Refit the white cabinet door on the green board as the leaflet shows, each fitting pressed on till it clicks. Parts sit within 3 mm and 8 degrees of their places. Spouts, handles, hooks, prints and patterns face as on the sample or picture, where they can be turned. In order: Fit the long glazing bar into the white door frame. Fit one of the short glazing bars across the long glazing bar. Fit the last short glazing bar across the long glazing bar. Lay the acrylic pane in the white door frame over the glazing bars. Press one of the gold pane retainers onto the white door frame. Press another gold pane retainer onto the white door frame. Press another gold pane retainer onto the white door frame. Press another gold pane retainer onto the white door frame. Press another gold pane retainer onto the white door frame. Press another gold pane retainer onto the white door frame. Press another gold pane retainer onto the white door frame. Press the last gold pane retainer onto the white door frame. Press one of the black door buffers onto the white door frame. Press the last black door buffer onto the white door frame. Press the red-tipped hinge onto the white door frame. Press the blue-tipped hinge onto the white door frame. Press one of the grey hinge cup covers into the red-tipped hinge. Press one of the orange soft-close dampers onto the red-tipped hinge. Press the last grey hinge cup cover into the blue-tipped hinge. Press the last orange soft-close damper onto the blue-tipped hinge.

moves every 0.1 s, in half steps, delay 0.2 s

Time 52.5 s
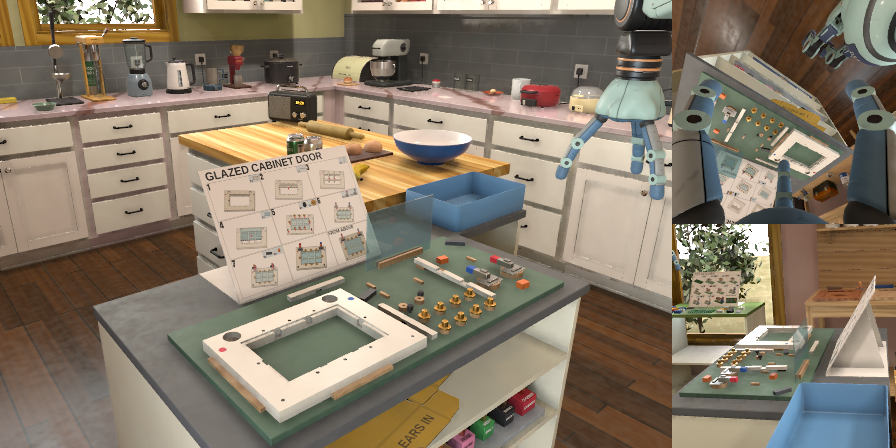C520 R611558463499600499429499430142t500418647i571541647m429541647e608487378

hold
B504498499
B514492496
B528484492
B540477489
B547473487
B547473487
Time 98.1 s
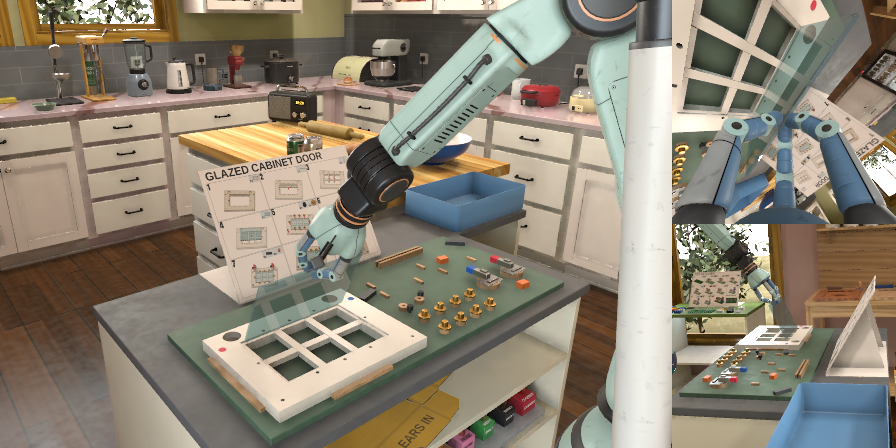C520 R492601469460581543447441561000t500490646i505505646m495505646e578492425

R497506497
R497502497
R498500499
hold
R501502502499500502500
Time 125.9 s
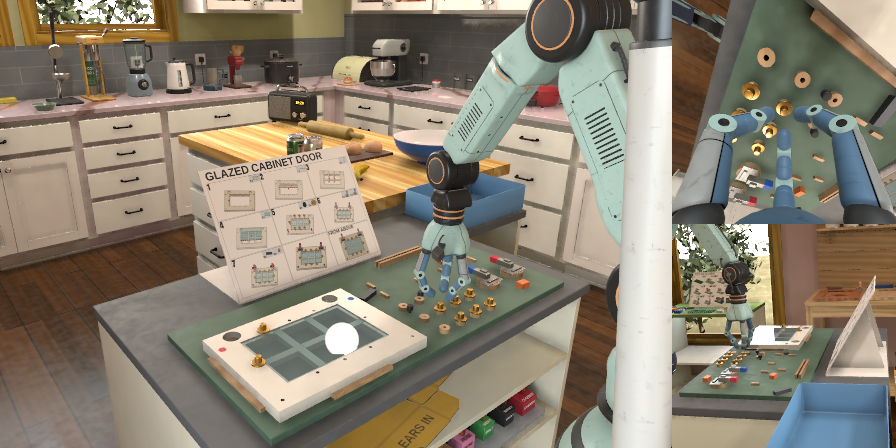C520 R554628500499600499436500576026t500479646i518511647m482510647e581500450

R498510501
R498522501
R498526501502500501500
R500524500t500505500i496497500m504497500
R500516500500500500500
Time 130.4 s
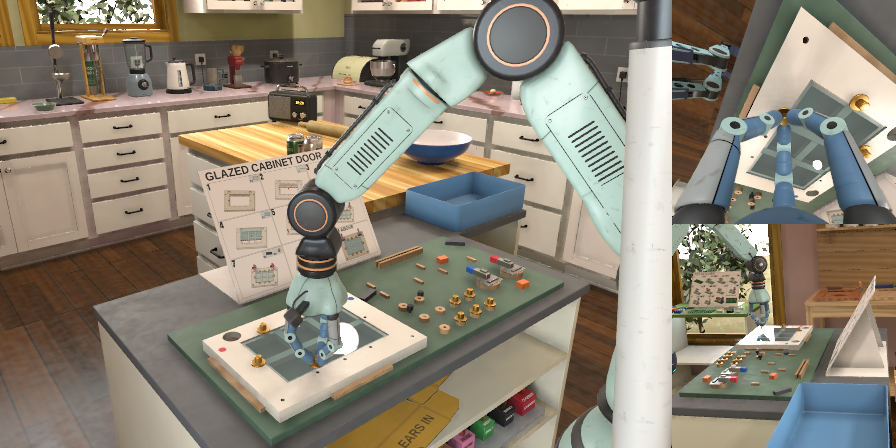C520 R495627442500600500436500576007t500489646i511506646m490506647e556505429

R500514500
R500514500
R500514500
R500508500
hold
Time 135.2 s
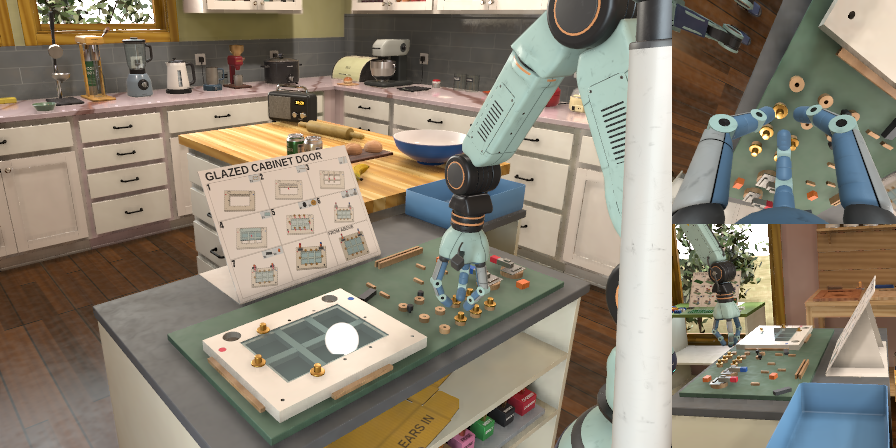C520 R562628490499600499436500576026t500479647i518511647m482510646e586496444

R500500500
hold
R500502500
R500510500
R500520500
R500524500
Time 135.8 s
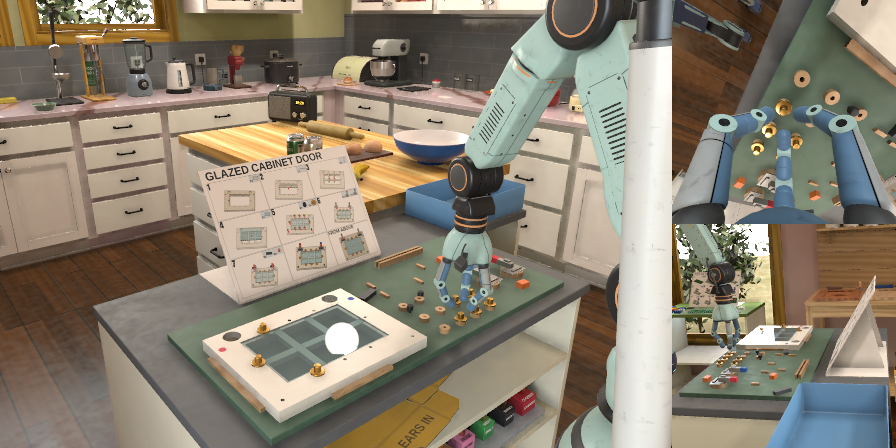C520 R562628490499600500436500576026t500479647i518511647m482510646e585496445

R500522500t500505500i496497500m504498500
R500516500
R500508500t500505500i496497500m504498500
Rt500505500i495497500m504498500
Rt500505500i495497500m504498500
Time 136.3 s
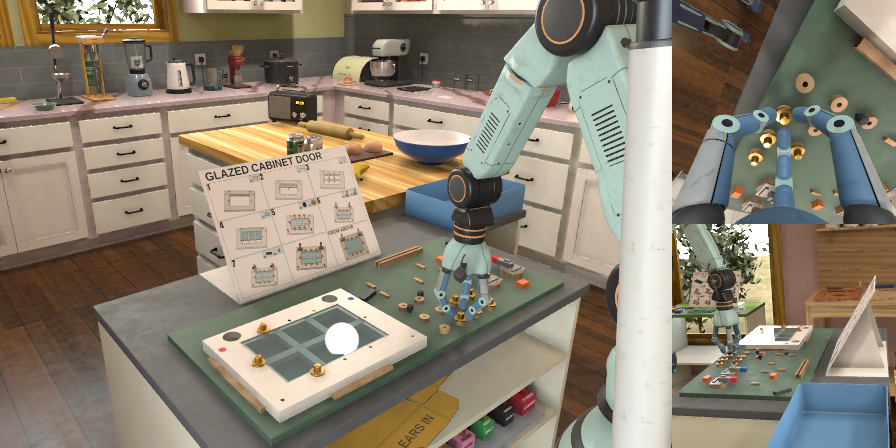C520 R562633490499600499436500577018t500484647i515509647m485509647e583498448

Rt500505500i495497500m504497500
Rt500505500i495497500m504497500
Rt500502499i497499499m502499499
Rt500504497i494496496m506497496
Rt500508495i490494493m510494493
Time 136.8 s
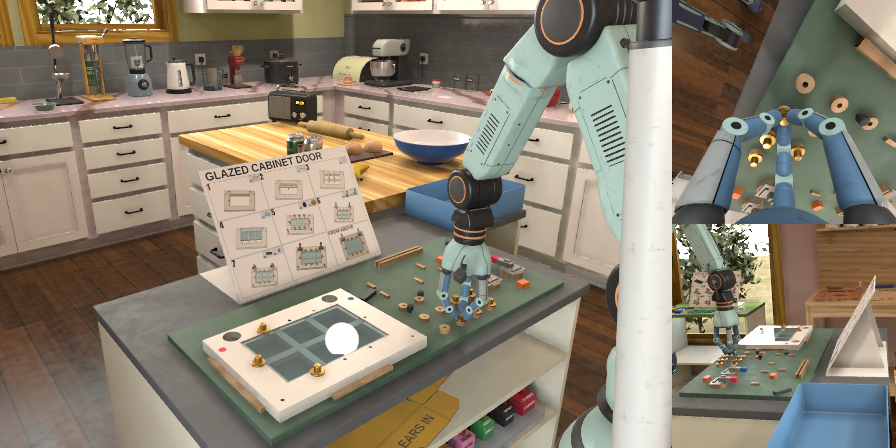C520 R562633490499600500436500577008t500489648i510506648m488507648e583498448

Rt500509495i489493492m511494493
Ri489494493
hold
R500498500t500508496m510494495
R500486500
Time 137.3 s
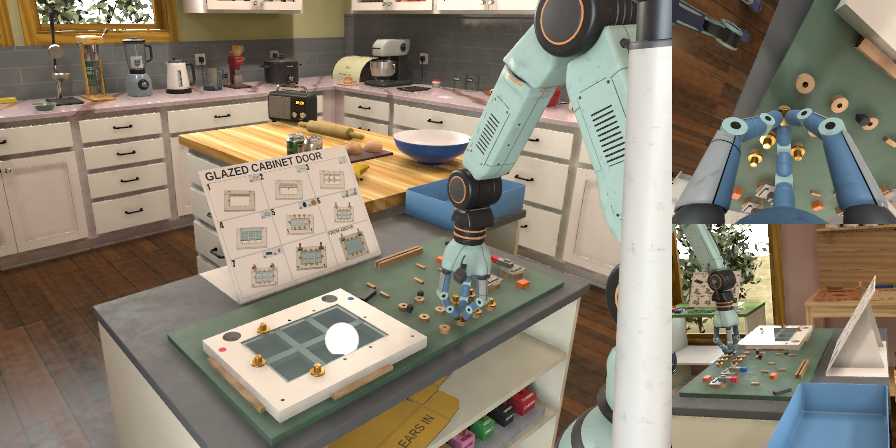C520 R562633490499600500436500577006t500489646i510505646m489506646e583498448

R500470500
R496454499
R487448497
R451460495
R415476492
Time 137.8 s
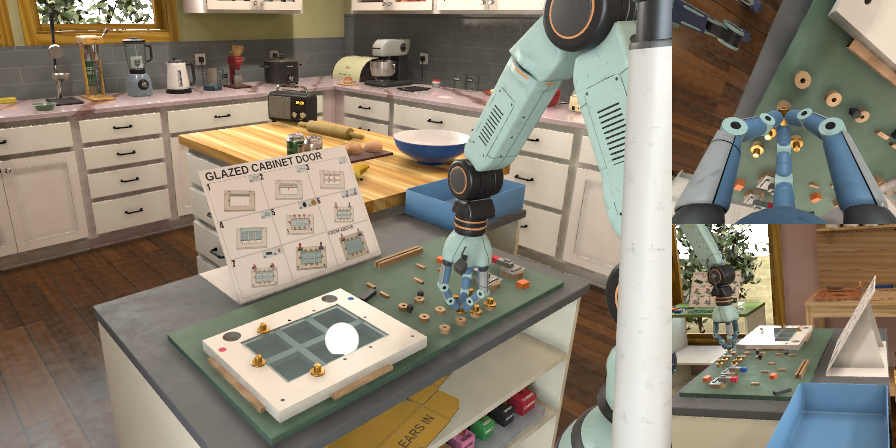C520 R562626490499600500436500576007t500489646i510505646m489506646e586495442

R396488491
R394496489
R394498489
R394500489
R396502491
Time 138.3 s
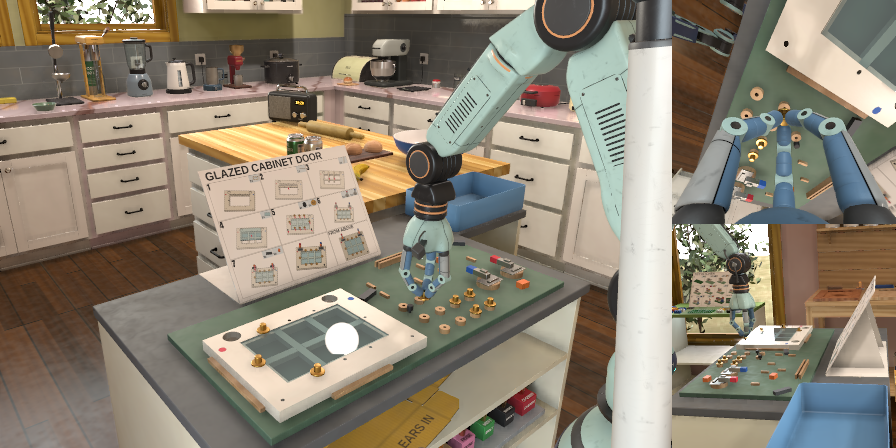C520 R538621488500600500436500576007t500489646i510505646m489506646e577498442

R394502491
R394500489i490495494m510494494
R396500489
R396504491
R396510491
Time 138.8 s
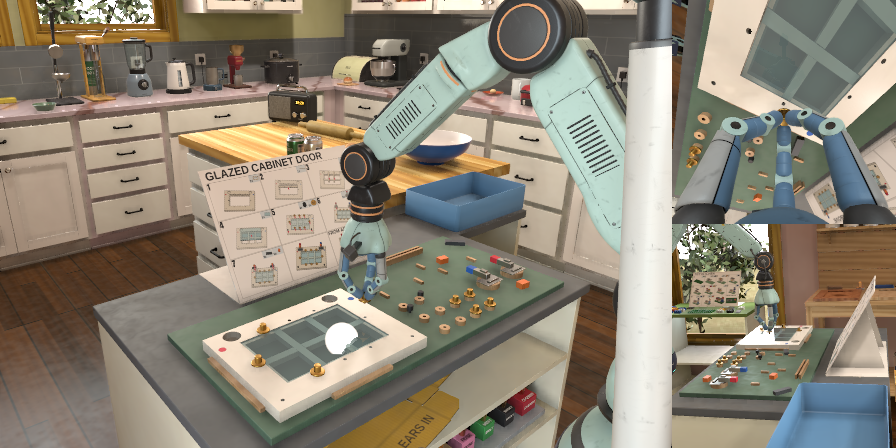C520 R509621485500600500436501576007t500490646i510505646m489506646e562507445

R402520491
R411526491
R434524493
R457516495
R479508499
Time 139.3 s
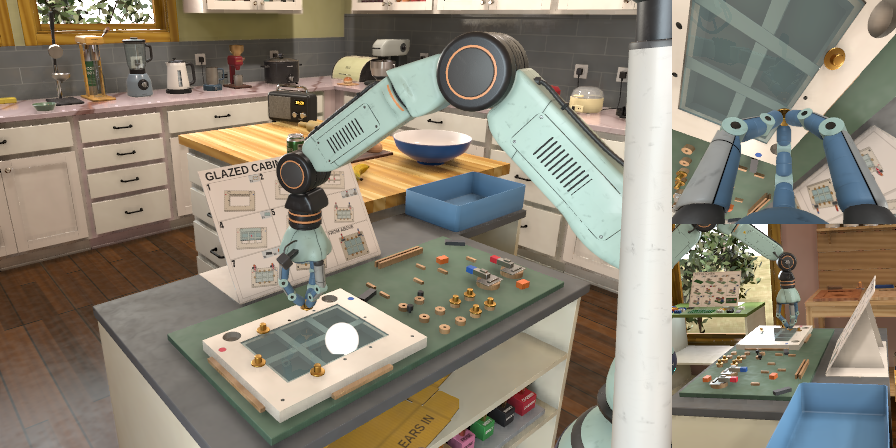C520 R483625483500600499435501576006t500490646i510505646m489506646e547520447

hold
hold
hold
R502504499
R500508500
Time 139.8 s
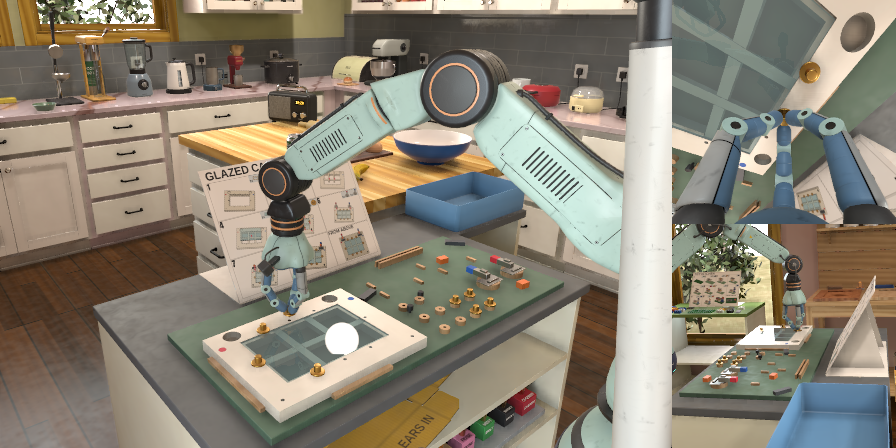C520 R479627483500600500435500576006t500489646i510505646m489506646e545522447

R500510500
R500512500
R500514500
R500514500
R500508500
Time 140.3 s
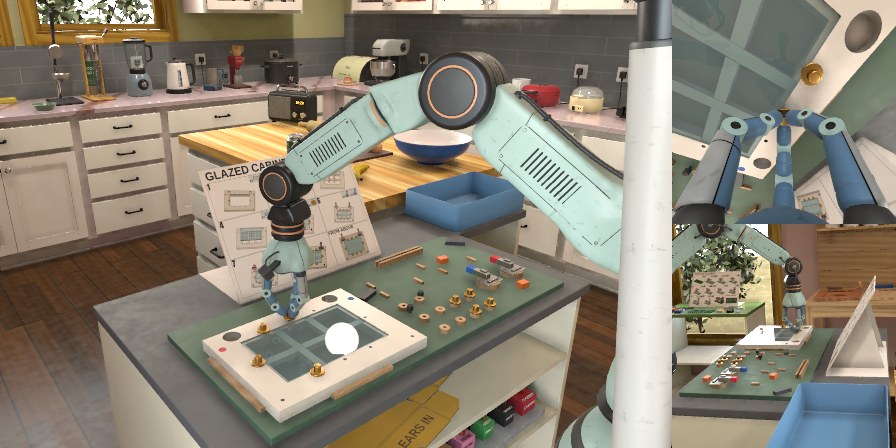C520 R479630483500600499435500576006t500490646i510505646m489506646e544523448

hold
hold
R500512500
R500522500
R502528499
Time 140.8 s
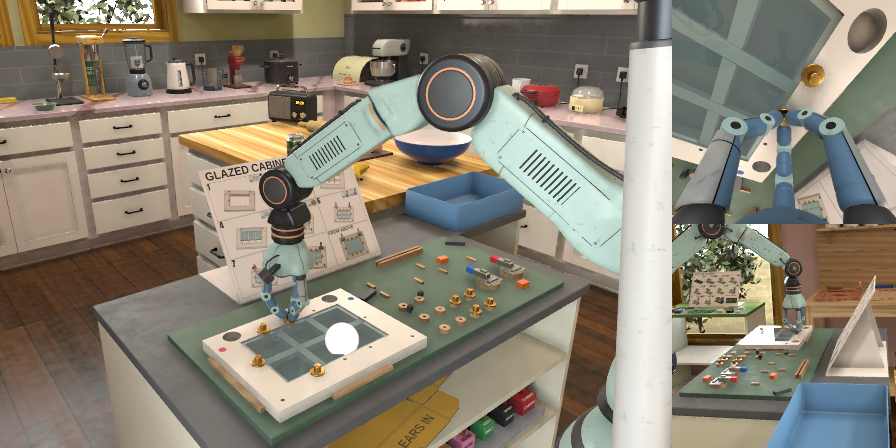C520 R479631483499600500435500576006t500490646i510505646m489506646e544524448

R502534499
hold
hold
R500518500
R500506500t500506498i492495497m508495497
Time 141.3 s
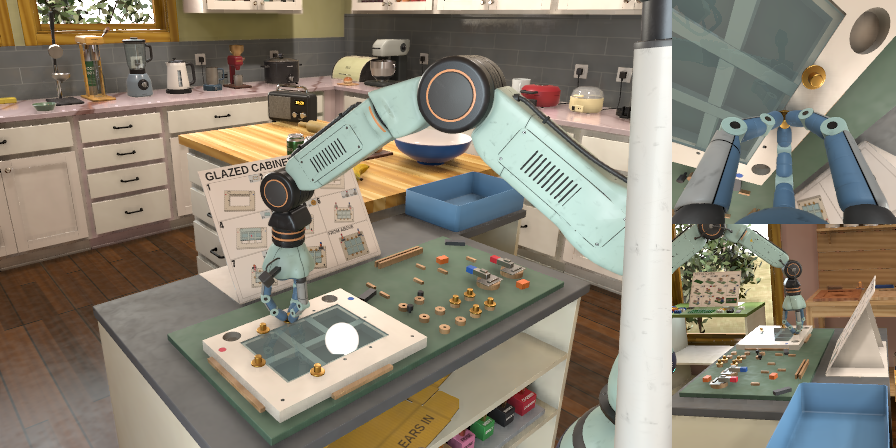C520 R479632483499600500435499576006t500490645i510505645m489507645e544524448

R500498500t500502499i497498499m503498499
R502494499t500499500i501501500m499501500
R502494499t500497499i502502499m498502499
Rt500495499i504502499m496502499
R500496500t500493500i505503500m494503500
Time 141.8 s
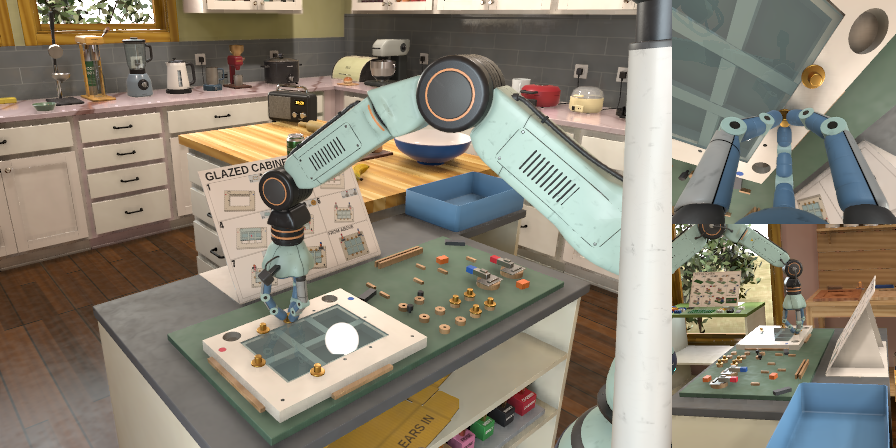C520 R479631483500600500435500576011t500488646i512507646m488508646e544523448

Rt500494501m496502501
Ri503502501
Rt500498501m499500501
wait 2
R500484500
R502468501t500499500i502501501m499500500
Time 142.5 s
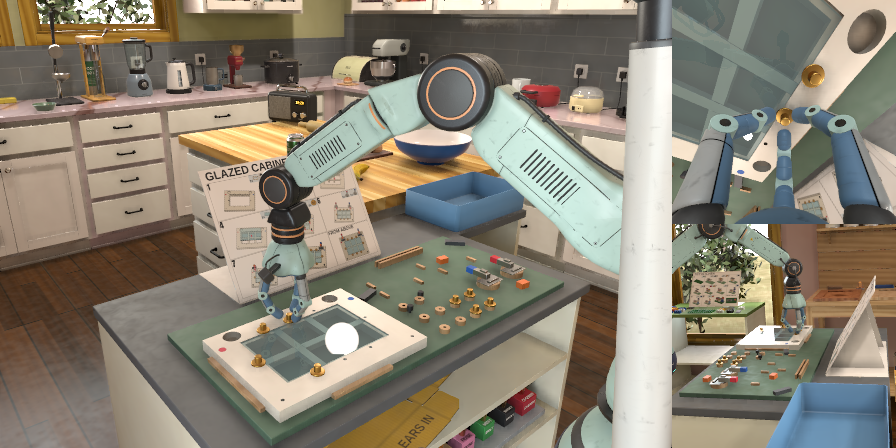C520 R479630483500600500435500576023t500480647i517510646m483510646e544523448

R520458507500502500500
R545460515
R572470522500504500500
R593484529
R602492533499504498500
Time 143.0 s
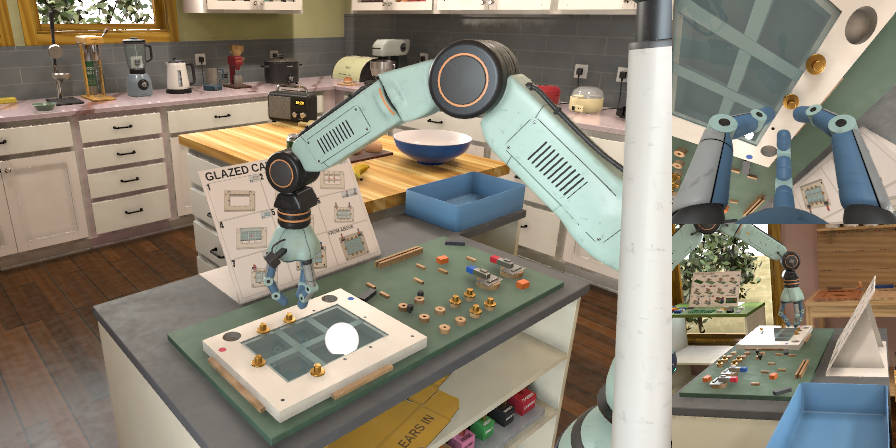C520 R485622485499600500436500577026t500479647i518510647m482510646e552515447

R604496532499504498500
R601500531
R601500531500504500500
R601500531
R601500531499504498500
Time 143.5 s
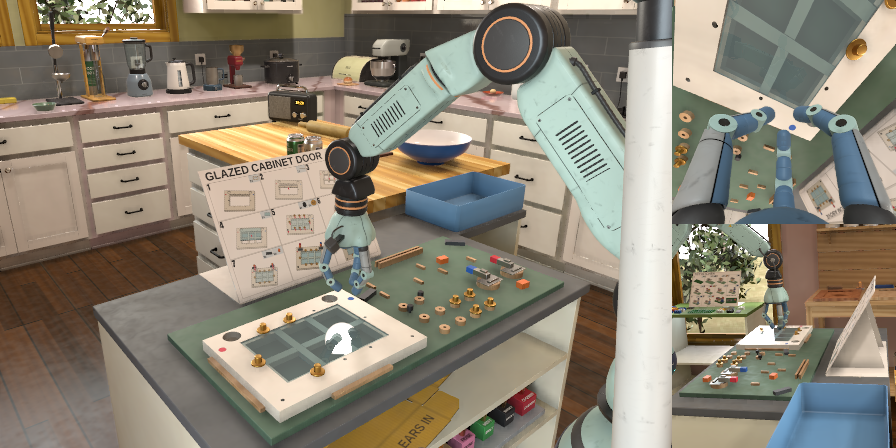C520 R513620493499600499439500579026t500479647i518510647m482510646e567505448

R601500531
R602500533499504498500
R601506531
R599514529501504498500
R593524529
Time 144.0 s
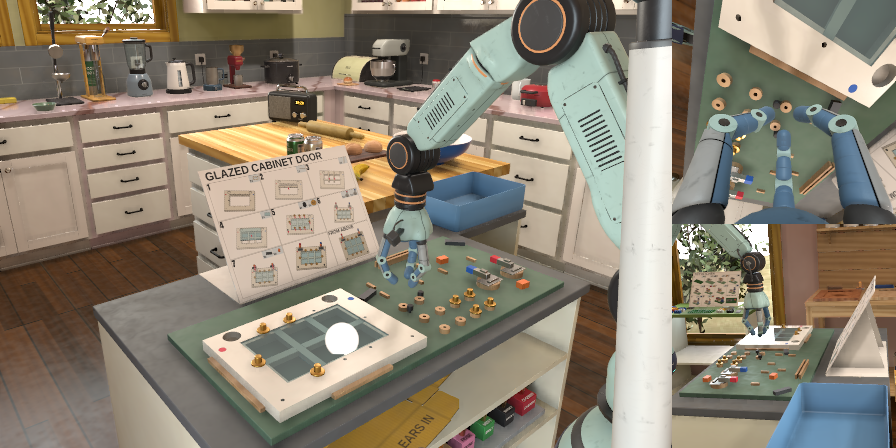C520 R540620501499600499442500581026t500479647i518510647m482510646e579500449

R583532525499502498500
R561530519499502498500
R539522512
R518510506
R504502501
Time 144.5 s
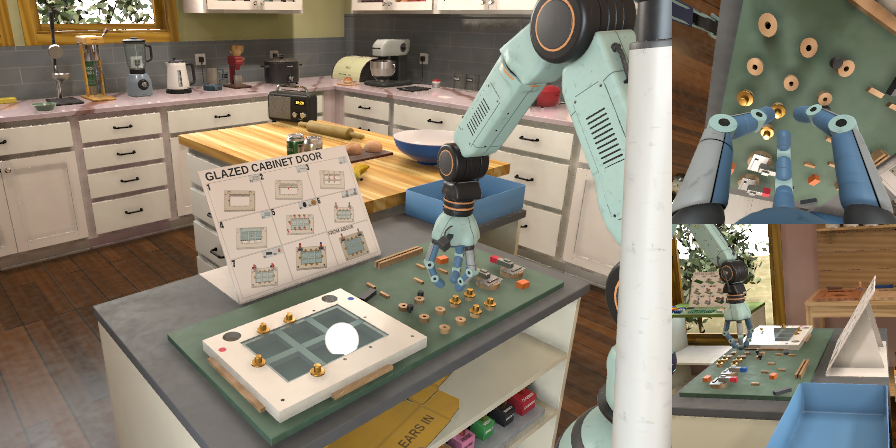C520 R562627508499600499444500583026t500479647i518510647m482510646e584501454

R500500500
hold
R500502500500502500500
R500510500501502502500
R498520501
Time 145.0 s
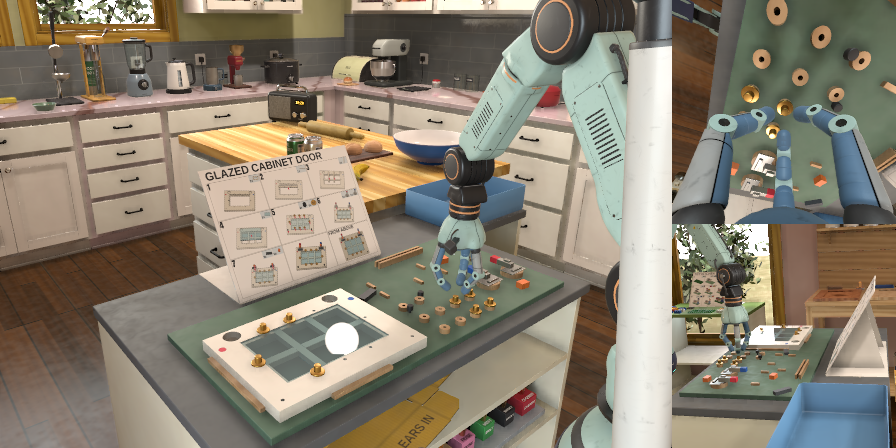C520 R563628508500600499444500583026t500479647i518510647m482510646e584501454

R498524501
R500524500t500505500i495497500m504498500
R500516500
R500508500t500505500i495497500m504498500
Rt500505500i495497500m504498500
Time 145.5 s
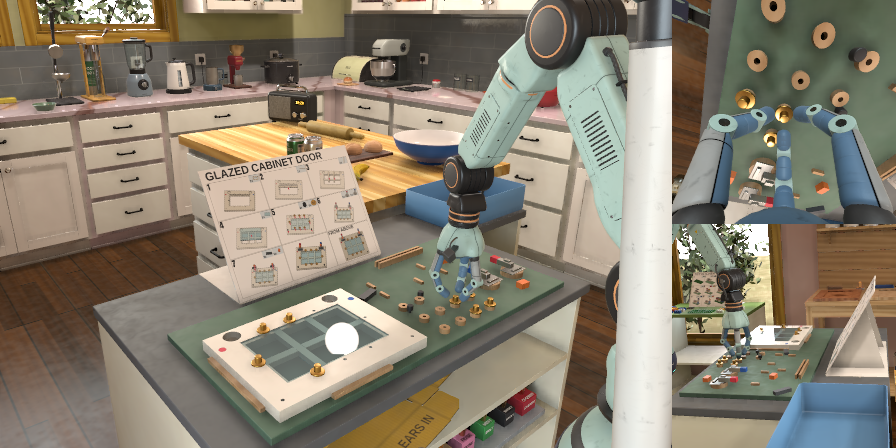C520 R563633508499600499444500583022t500482647i517509647m483509646e583504457

Rt500505500i495497500m504498500
Rt500505500i495497499m504498500
Rt500505500i494497499m504498500
Rt500502499i496498498m503499499
Rt500505497i493496496m507496496
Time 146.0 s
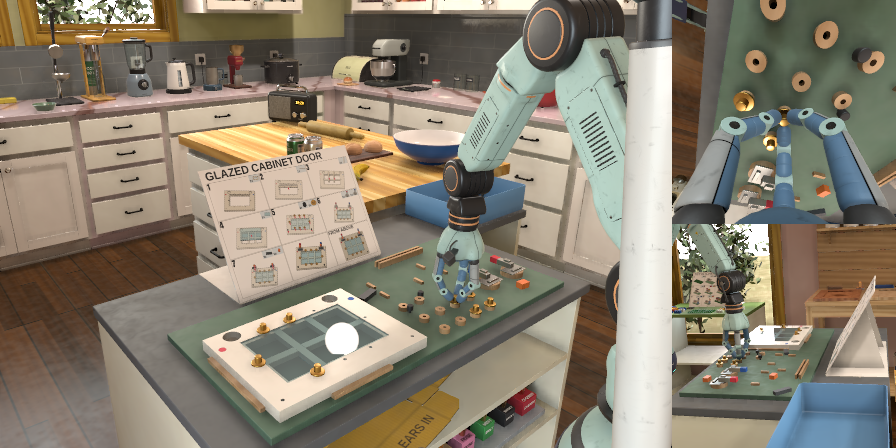C520 R563634508499600500444500583009t500488647i510506647m488507647e583504457

Rt500508495i489493493m511494493
Ri489493493m511494493
hold
hold
R500486500
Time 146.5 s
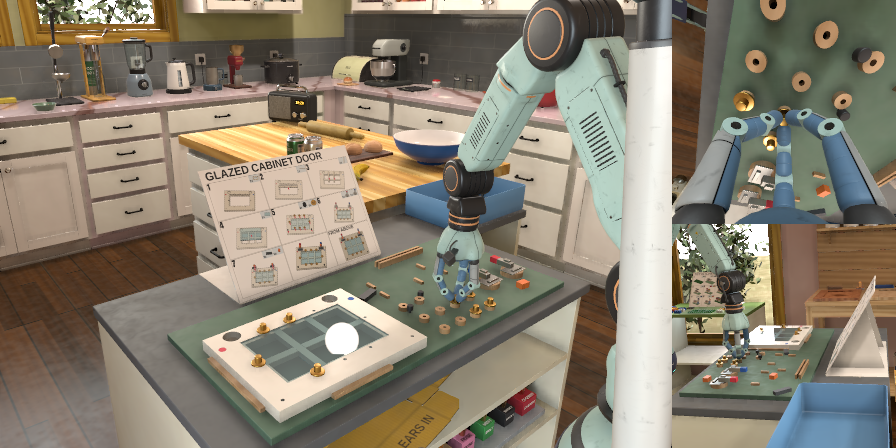C520 R563634508499600500444500583007t500489646i509505647m489506646e583504457

R500470500
R499454498
R494448493
R469458469
R441476443
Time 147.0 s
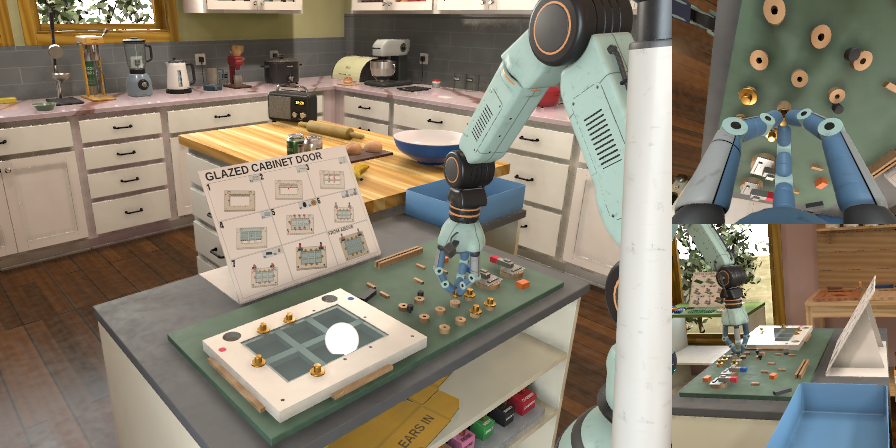C520 R563626508499600500445500583007t500489646i509505647m489506646e585500452

R428488430
R425492427
R426496427
R426500427
R425500427
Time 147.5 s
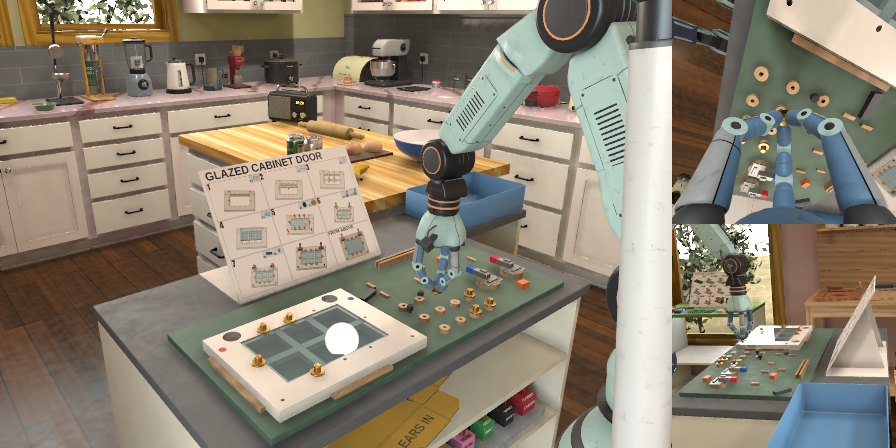C520 R546621492500600500444500583007t500489646i509505647m489506646e581496442

R424500425
R426500427
R426502425
R426506427
R427510428
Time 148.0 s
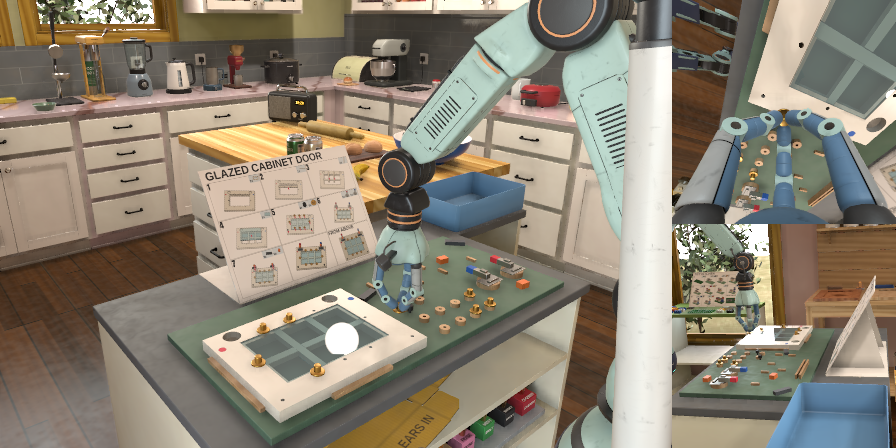C520 R527621472500600500444500583007t500489646i509505647m489506646e574497436

R430518432
R438524438
R454522452
R472514472
R486508487
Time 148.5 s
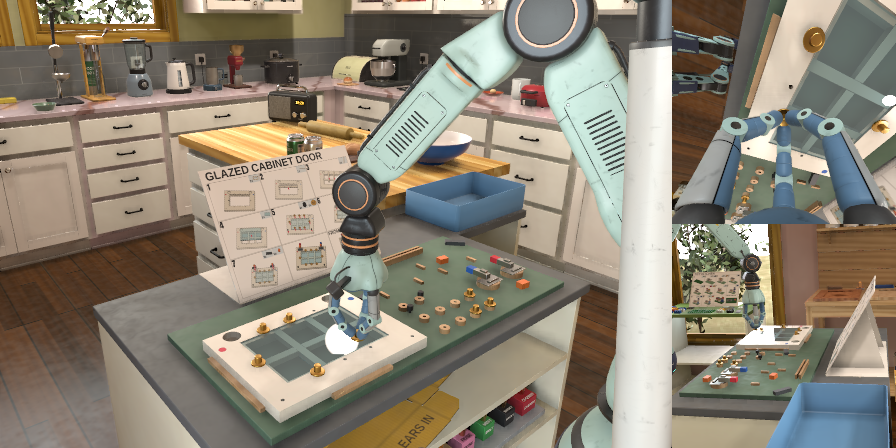C520 R508625454500600500444500583007t500489646i509505647m489506646e564501433

hold
hold
Ri489495494m509494495
hold
R500504500
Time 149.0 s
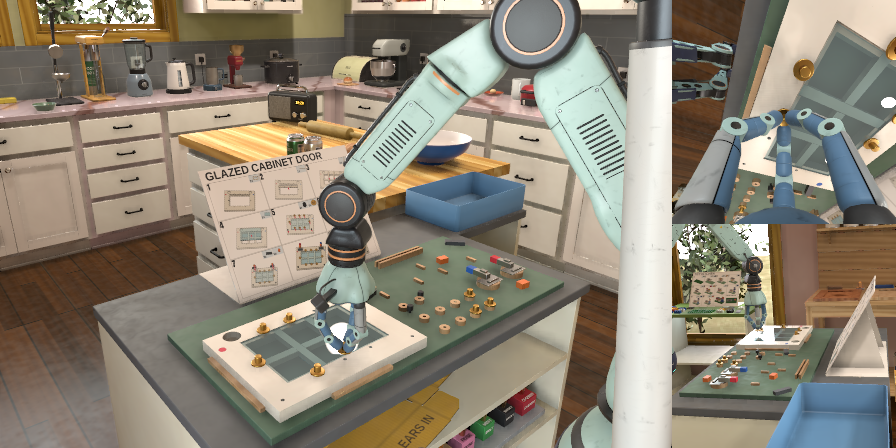C520 R506627451500600500444500583007t500489646i509505647m489506646e562501432

R501510498
R501514498
R500514500
R500514500
R500514500
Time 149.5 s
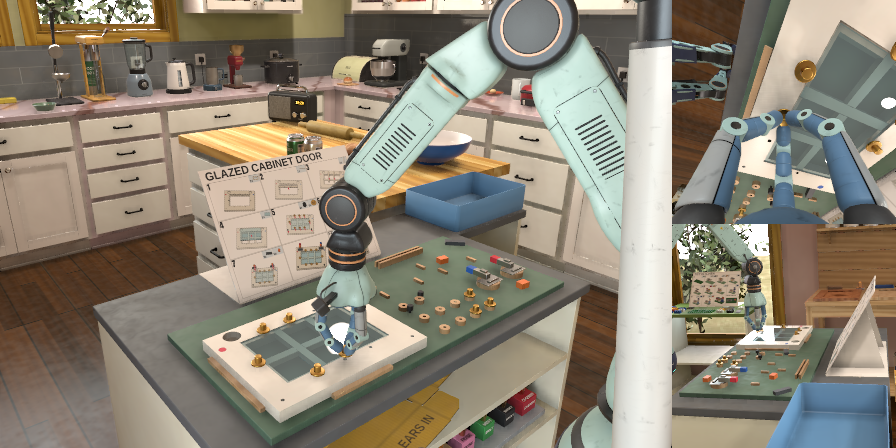C520 R506629451500600500444500583007t500489646i509506647m489506646e561502433

hold
hold
R500512500
R500522500
R500528500
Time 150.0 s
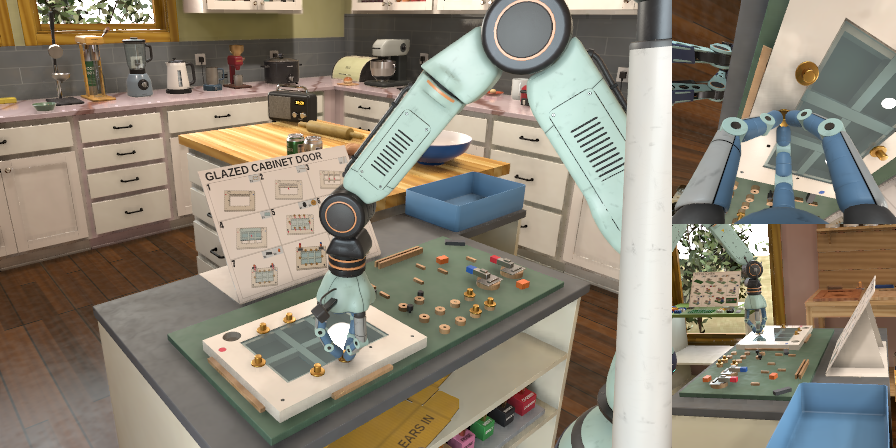C520 R506631451499600500444500583007t500489646i509506646m488506646e560503433

R502532499
R502534499
R502532501
R502520501
R502506501t500506498i492495497m508496497
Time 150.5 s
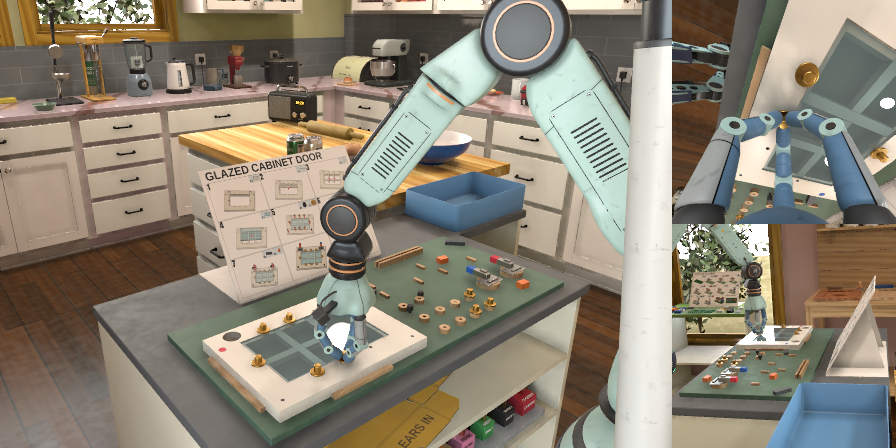C520 R506632451499600500444499583006t500489646i509505645m488506645e559504434

R502498501t500502499i497498499m503499499
R502494499t500499500i501501500m499500500
Rt500497499i502502499m497501499
R500496500t500495499i503502499m496502499
Rt500493500i506503499m494504500
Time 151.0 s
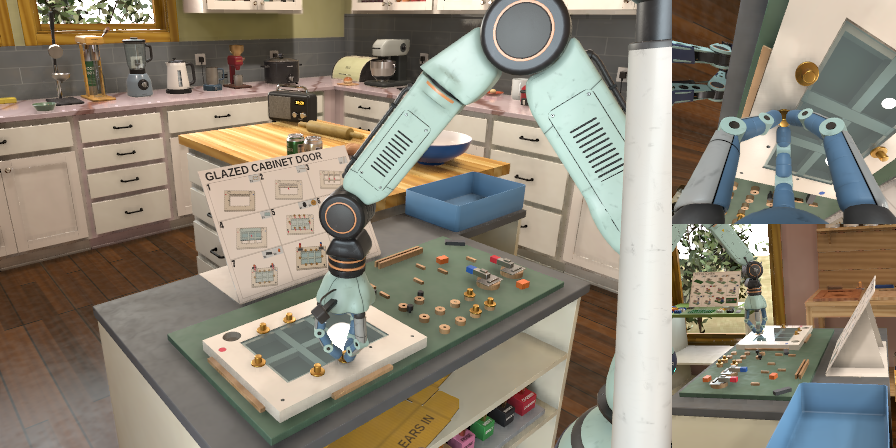C520 R506631451500600500444500583011t500488646i511507646m487507646e560503433

Ri506503500m497503501
Rt500497501i504502501
Ri502501501m500500501
Rm500500501
hold
R500498500t500499500
R500482500
